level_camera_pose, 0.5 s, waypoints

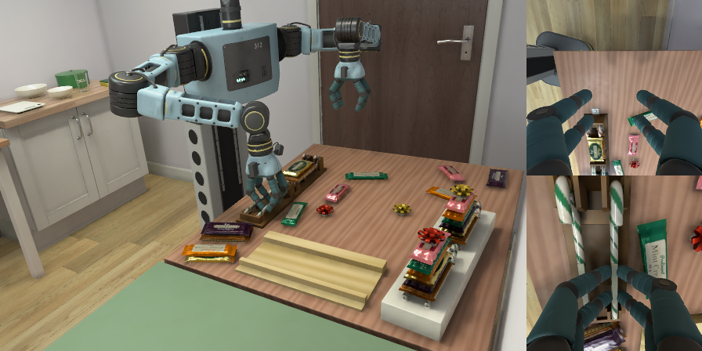R -26 513 971, 7 100 -5, 85 -9 -52, 3, tips 18 -9 131, 19 10 131, -19 10 131, -19 -9 130. L 234 375 1309, 0 100 -1, 84 0 -54, 53, tips 18 34 131, 19 -35 131, -19 -35 131, -19 34 131. Base. Camera 544, -3 41 91, 100 8 0
R493628493507600495585491448003t500500500i500500500m500500500r500500500 L558594577500600499584500446053t500500500i500500500m500500500r500500500 B500500500

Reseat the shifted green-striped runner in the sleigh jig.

R493629493507600495585491447020t500491500i500510500m500509500r500490500 Lm500499500r500501500
